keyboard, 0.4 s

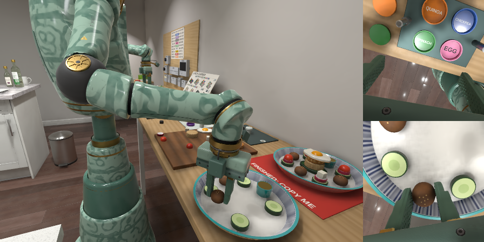R 97 308 364, -1 100 2, 85 2 -53, 33. L -230 166 1241, 0 100 0, 44 0 -90, 110. Base. Camera 357, 1 32 95, 100 -2 0

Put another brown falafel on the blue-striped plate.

R> d1 f19 s3 x3
